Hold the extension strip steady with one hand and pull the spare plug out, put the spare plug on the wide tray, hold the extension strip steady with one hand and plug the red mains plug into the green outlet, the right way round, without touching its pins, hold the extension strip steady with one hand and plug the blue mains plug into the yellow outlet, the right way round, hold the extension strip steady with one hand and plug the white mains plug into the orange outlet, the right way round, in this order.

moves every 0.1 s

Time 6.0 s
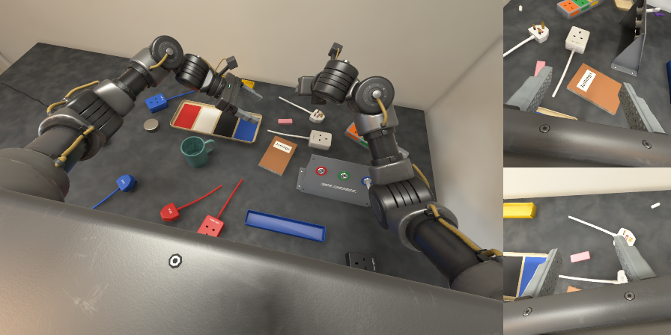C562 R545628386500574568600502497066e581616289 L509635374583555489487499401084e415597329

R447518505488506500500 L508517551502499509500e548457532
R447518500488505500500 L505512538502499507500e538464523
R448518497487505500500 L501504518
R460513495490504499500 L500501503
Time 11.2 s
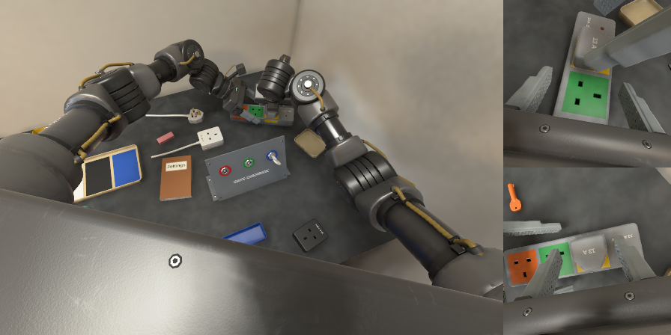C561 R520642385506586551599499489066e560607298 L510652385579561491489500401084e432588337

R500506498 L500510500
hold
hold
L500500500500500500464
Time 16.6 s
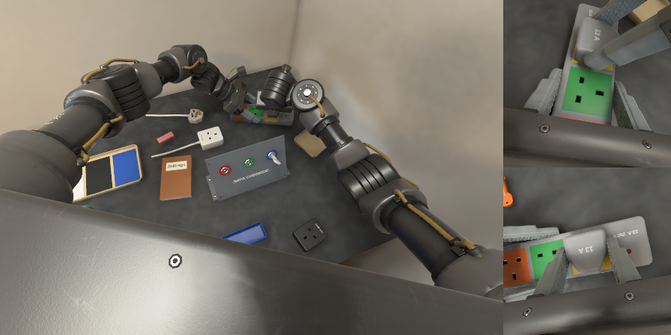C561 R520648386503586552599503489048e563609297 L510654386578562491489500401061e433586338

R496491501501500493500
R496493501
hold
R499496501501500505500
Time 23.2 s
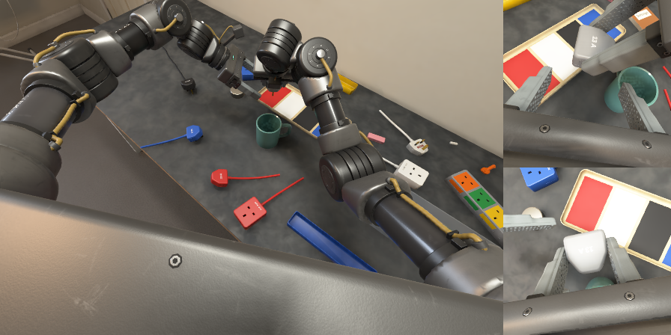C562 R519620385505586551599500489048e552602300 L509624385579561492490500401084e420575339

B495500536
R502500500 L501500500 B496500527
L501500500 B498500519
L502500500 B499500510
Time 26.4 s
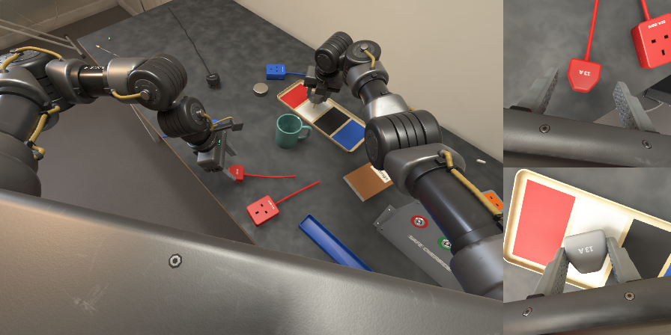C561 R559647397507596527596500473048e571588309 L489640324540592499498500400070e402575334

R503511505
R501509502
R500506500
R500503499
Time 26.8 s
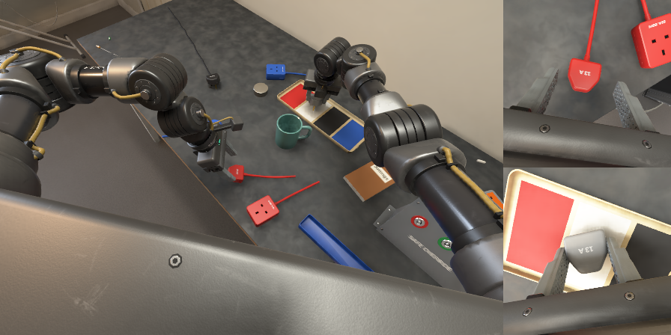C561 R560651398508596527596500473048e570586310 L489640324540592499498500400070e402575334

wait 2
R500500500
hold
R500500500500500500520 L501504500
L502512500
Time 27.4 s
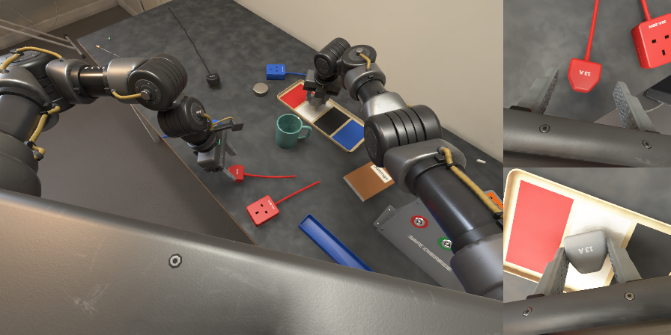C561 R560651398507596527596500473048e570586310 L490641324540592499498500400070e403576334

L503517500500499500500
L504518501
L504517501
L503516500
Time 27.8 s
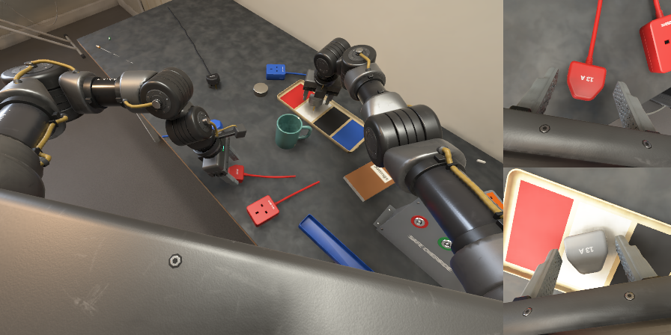C561 R560651398507596527596500473068e570586310 L491648324539592500499500400070e404581332

L502511500
L501505500
L500501500
hold
L500500500500500500465
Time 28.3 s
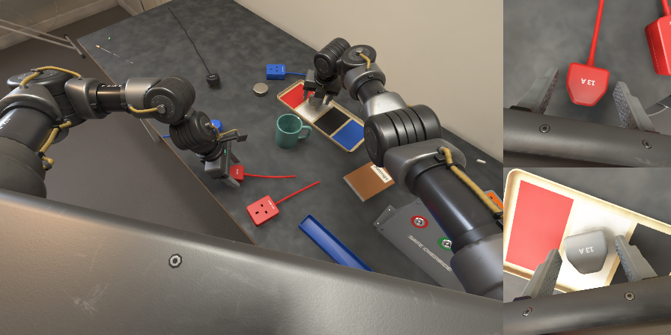C561 R560651398507596527596500473068e570586310 L491651325540592500499500400070e404584331

hold
hold
hold
hold
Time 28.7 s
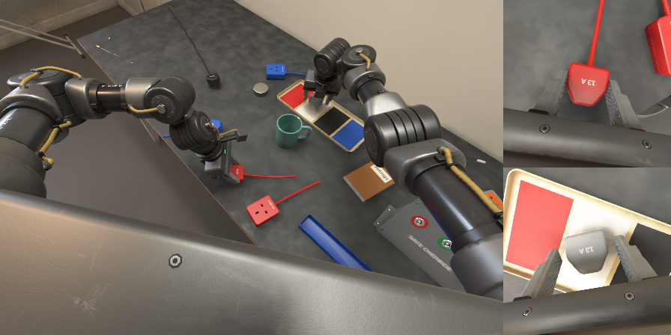C561 R560651398507596527596500473068e570586310 L492651325540592500499500400048e404584331

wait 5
R500500500
hold
hold
R500492500 L500492500
R499484499 L500484500
R499479498e502503499 L500479500
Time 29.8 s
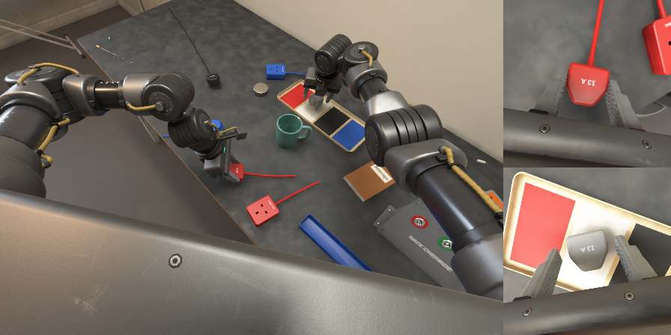C562 R560649398507596527596500473068e571586310 L492649324540592500499500400048e404582332

R499477497500499500500e502505498 L501475500
R498479497502494499500 L501468502500498497500
R498484496504488499500 L502462503500495494500
R497490495505484499500 L502457505500493491500
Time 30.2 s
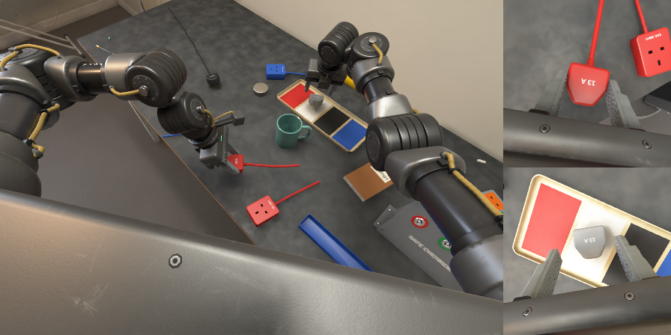C562 R559640397507595530598500479068e572590308 L492637325542591501501500400048e402573334

R497494496506483499500 L503456507500491488500
R496496496506483499500 L505459511501489488500e480483494
R496496497506482498500 L506467513501488490500e487485497
R497496497506482497500 L506478514501486494500
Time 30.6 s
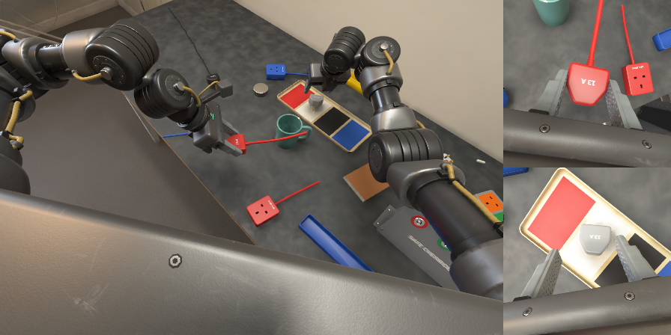C561 R557636396499592540600498507068e576596305 L494618330556582510518500402048e395566332

R497497496506482497500 L504486514501483497500
R496496496505483497500 L504491514501483499500
R496496495505483496516 L504493513501483499500e515483510
R496496495505482495500 L504494514500482499500e518476511
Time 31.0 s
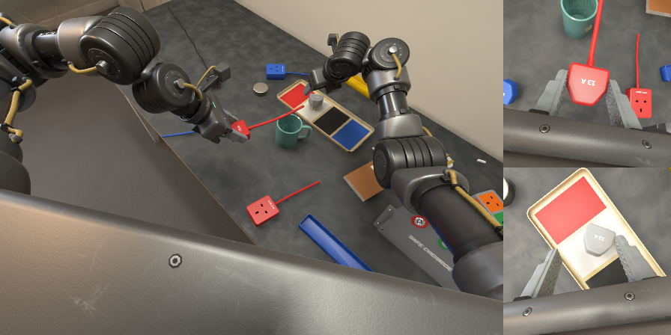C562 R556635394493588547594491532072e579599303 L495613336554580525542500409048e400561335

R496496495504482495500 L505494515500483500500e521472513
R497496495503482495500 L506494517501483500500e526471513
R497496495503482495500 L506495518501483500500e528470511
R497496494502482494500 L506496519501483500500e530468509
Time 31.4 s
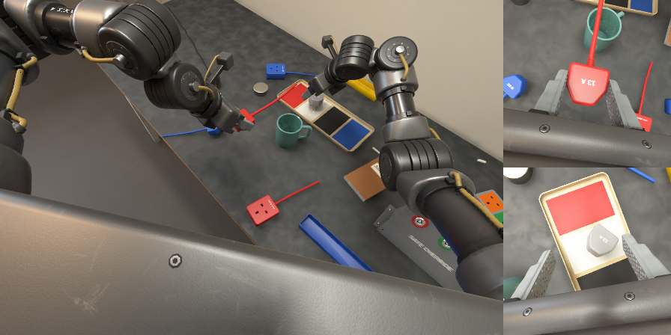C562 R554633391487586549582481555084e582599302 L498611343547580538563500423048e410549340

R496496494501482494500 L507496520501483499500e532470508
R497496494501483494500 L510498522500483499500e535469506
R497495494500483493500 L513499527500483500500e539472505
R497497493499483493500 L518501533500483501500e541476503
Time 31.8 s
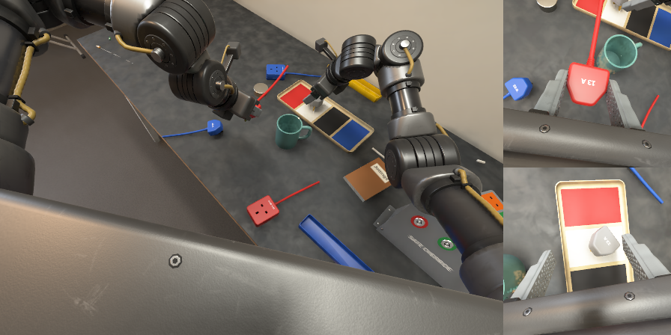C561 R553632389483587546562473573084e584597303 L502611353536579549581500441048e424537343

R497496494498482493500e507482509 L522503539500483500500e542485502
R497497494498483494500e518471511 L525504542500483500500
R497496493497483494500e521463512 L527505543500484500500
R497497491495484494500e516460512 L527506543500484500500
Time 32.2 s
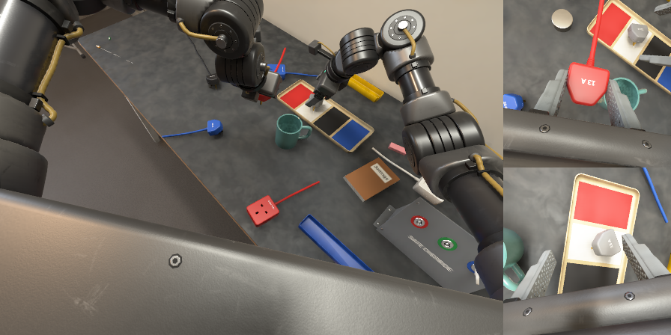C562 R551630386481590539539470587084e589586307 L512612370523580556593500463048e442534344

R496495489493484494500e508457513 L526506542501485500500
R495493486489489496500e500449515 L517503527501490500500
R494492482484496498500e489444516 L506501509
R493490480481500498500e475444514 L500500500
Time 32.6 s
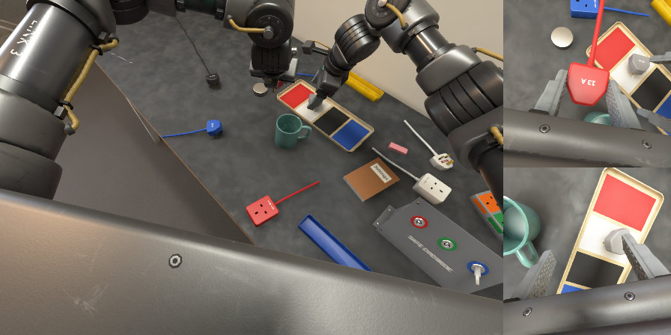C562 R549628380482596522523483596084e589565313 L519614382514579559597500477048e453536343

R493490481481500498500e462451511
R496492489487500499500e468467507
R500496496e486486503
Re497498500
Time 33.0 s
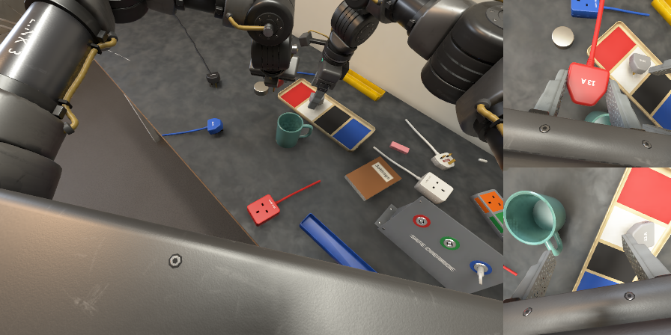C562 R548624375484599504523500597084e579550317 L520613382514579559597500477048e454536343

hold
hold
hold
L499499500
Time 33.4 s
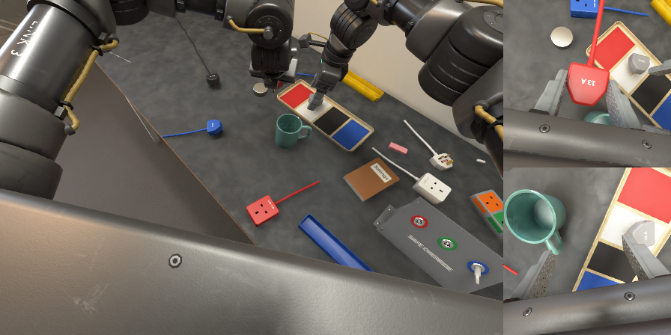C561 R548625375483599504523500597084e578551317 L520614382514579559597500477048e453536343

L499499500
R500500500 L499499500
hold
hold
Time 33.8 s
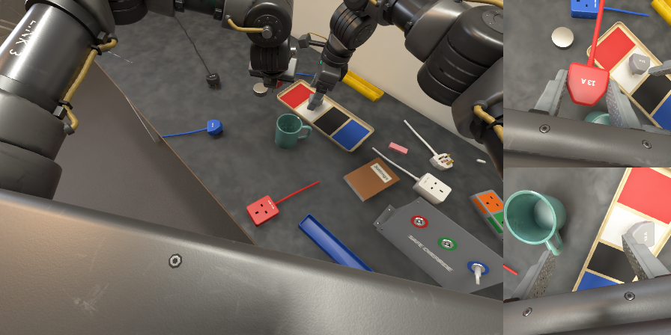C561 R547625375483599504523500597084e578551317 L519614382514579559597500477048e453536343

hold
B500500499
L500500500 B501500494
B503500485
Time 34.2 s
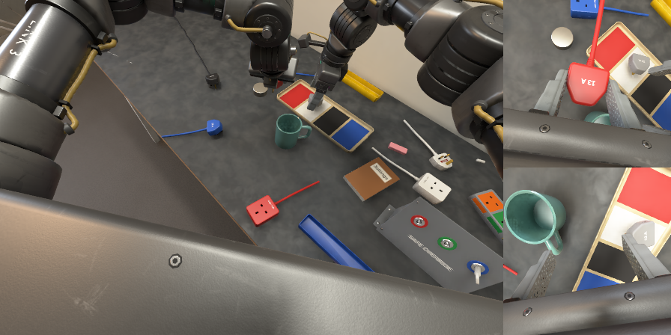C561 R547625375483599504523500597084e578551317 L519614382514579559597500477048e453536343

B504500474
L502500500 B505500465
R503500499 B507500458
L502499499 B509500450
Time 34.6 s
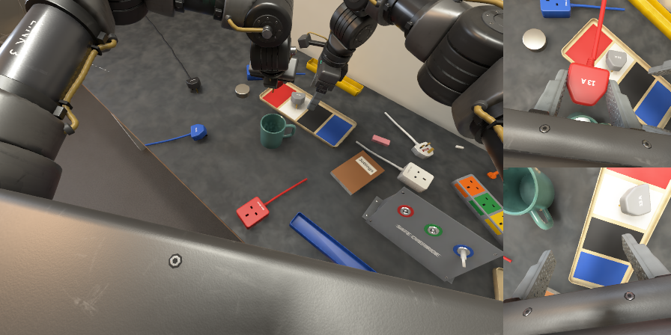C561 R548625375483599504523500597084e579551317 L519614382514579559597500477048e453536343

B510500443
L501500500 B510499436
R501500500500501500500 B511499431
B512499427
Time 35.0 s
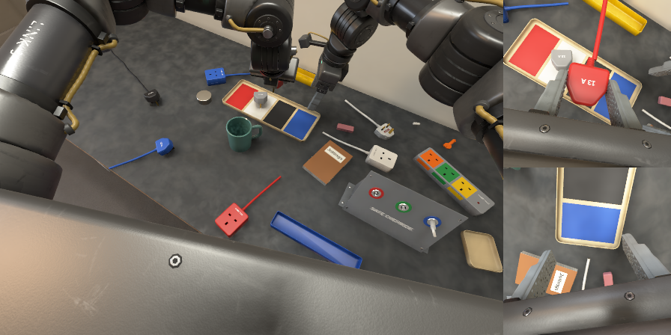C562 R548625375484599503523500597084e582551315 L520614382514579559597500477048e457536345

L502499499 B513499424
R500500499 B513499420
B514499419
B514499418
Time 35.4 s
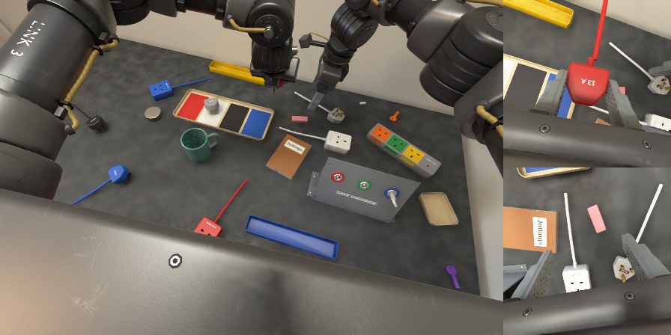C562 R548625375484599504524500597084e583552315 L520614382514579559597500477048e458536345

B513499419
B513499421
B513499424
B512499427
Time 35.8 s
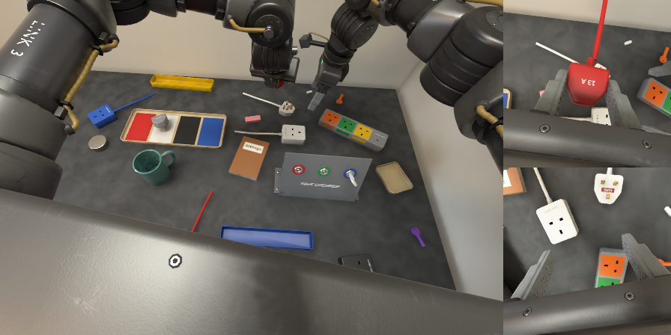C561 R548625375483599504524500597084e579552317 L520614382514579559597500477048e454536343

B511499432
B510499439
L499499499 B509499445
L498499499 B508499451
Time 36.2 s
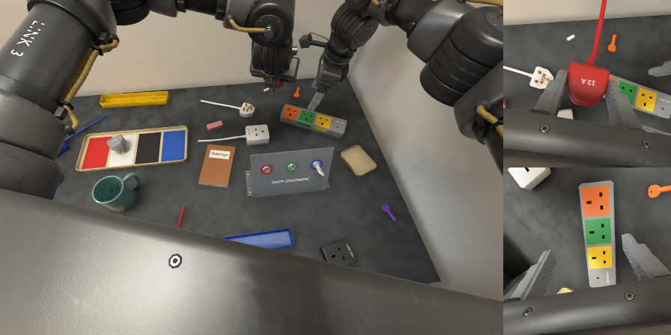C562 R548625375483599504524500597084e581552315 L520614382514579559597500477048e456536344

R498499500 B507499458
L499500500 B506500468
L498500500 B504500476
R498500500500499500500 B502500485
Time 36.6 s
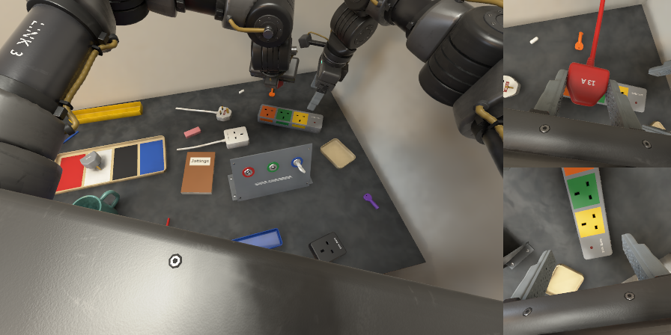C562 R547625375483599504524500597084e578551316 L519614382514579559597500477048e453536343

L497499499
hold
L499499500
hold
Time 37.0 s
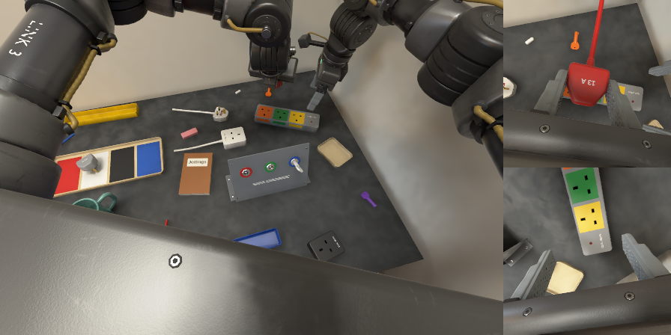C561 R547625375483599504523500597084e578551317 L519614382514579559597500477048e453536343

hold
hold
hold
hold
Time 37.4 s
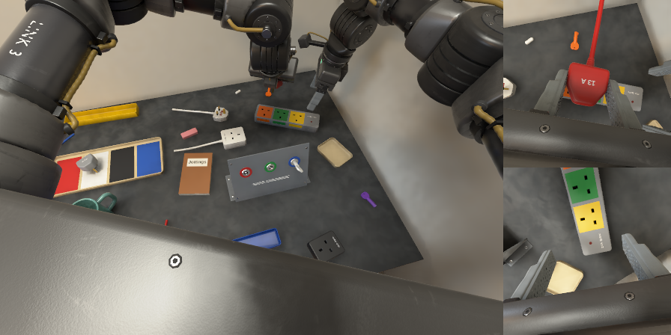C562 R547625375483599504523500597084e578551317 L519614382514579559597500477048e453536343

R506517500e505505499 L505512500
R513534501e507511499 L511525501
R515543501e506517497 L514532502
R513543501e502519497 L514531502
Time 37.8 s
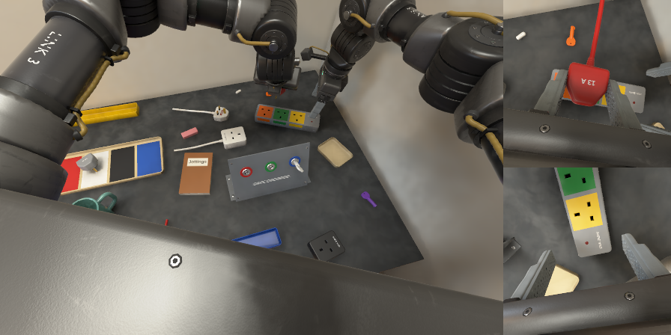C561 R551637376483599503523501597084e580555316 L523622383514579559597500477048e457542343

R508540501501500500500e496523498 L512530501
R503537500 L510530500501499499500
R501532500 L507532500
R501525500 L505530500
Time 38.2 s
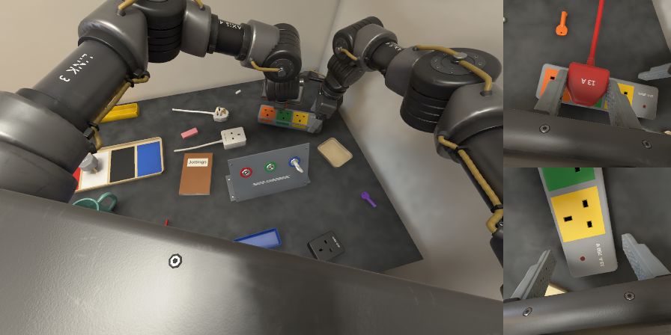C561 R554653376483598504523500597084e576566316 L527636383514579560598500478048e463553342

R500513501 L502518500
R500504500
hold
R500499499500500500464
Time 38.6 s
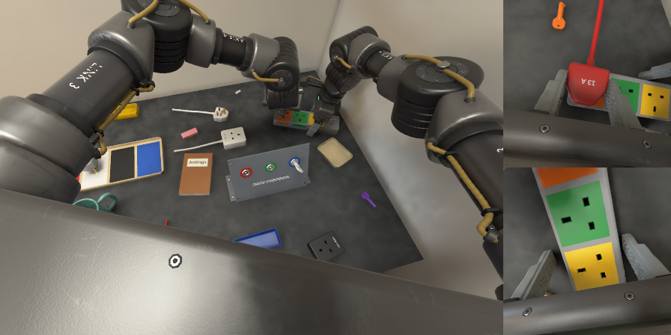C562 R554657376483598504523500597084e574568315 L528641383514579560598500478048e463556342

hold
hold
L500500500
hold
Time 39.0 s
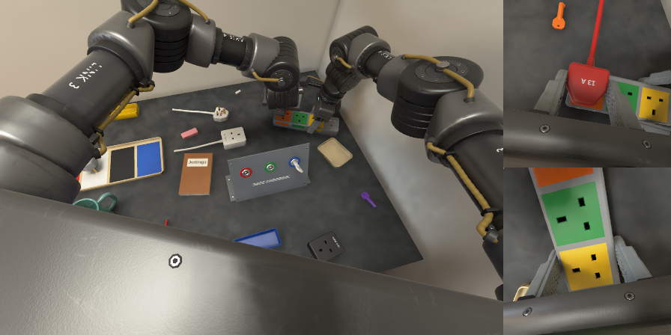C562 R554657376483598504523500597061e574568315 L528641383514579560598500478048e463556342

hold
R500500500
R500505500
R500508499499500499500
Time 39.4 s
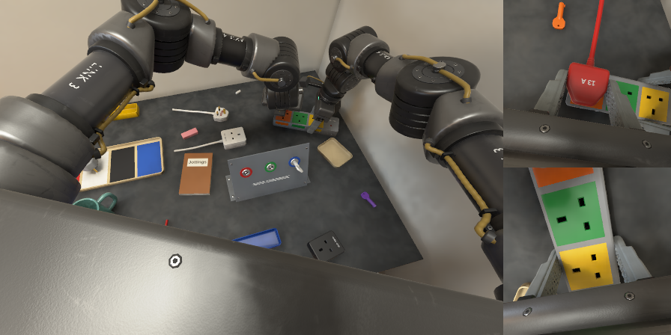C561 R554657376483598504523500597061e573568316 L528641383514579560598500478048e463556342

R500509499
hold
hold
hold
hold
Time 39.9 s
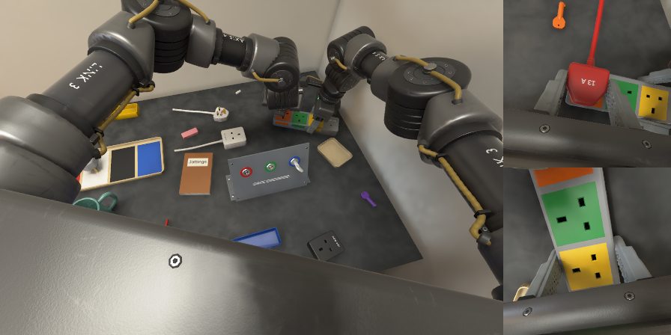C561 R554657377483599504523500597061e571568316 L528641383514579560598500478048e464556342

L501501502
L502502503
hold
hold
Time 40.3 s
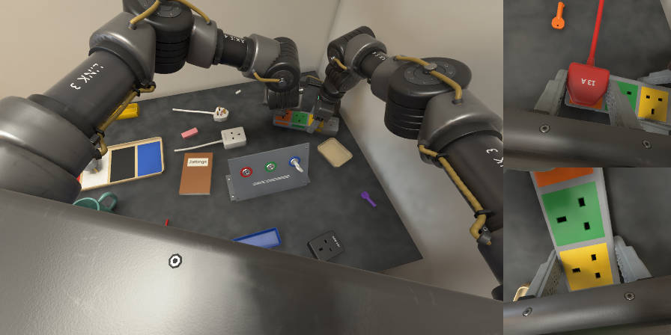C561 R554657377483599504523500597061e571568316 L528641384514579560598500478048e464557342

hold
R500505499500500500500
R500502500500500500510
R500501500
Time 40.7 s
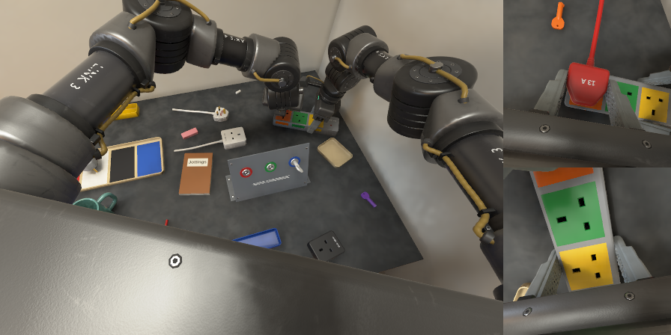C561 R554657376483599504523500597061e572568315 L528641383514579560598500478048e464556342

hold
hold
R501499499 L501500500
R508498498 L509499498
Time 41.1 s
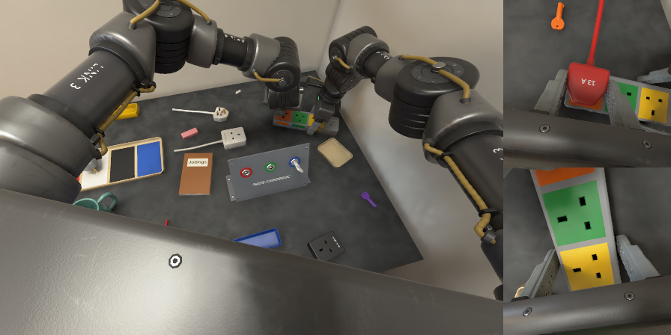C562 R554657376483599504523500597071e573568315 L529641384514579560598500478048e464556342

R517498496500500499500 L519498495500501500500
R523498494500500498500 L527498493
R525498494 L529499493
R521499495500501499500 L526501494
